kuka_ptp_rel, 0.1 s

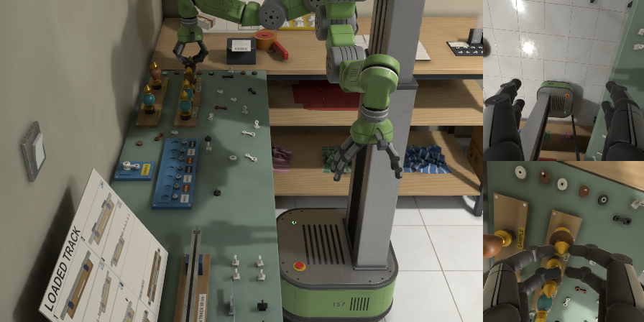R joints 13 4 48 51 133 130 -77, 541 -301 102, 0 -1 -100, -96 -29 1, 17, tips 18 -19 132, 18 15 131, -18 10 130, -18 -11 130. L joints 94 -30 88 58 110 159 -160, 54 565 209, 0 0 -100, 100 7 0, 126, tips 18 74 147, 18 -74 147, -18 -74 147, -18 74 147. Torso joints 753. Base. Camera 348 1728 1016, 0 -83 -56, -100 0 -1

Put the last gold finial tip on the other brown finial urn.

R: PTP_REL {A1 -0.31, A2 1.47, A3 -2.39, A4 1.28, A5 -0.58, A6 0.39, A7 13.01}
R: GRIP(2.3)
R: SET_middle({middle_x 0.0, middle_y 1.1, middle_z -0.1})
R: SET_ring({ring_x 0.0, ring_y -1.1, ring_z 0.0})
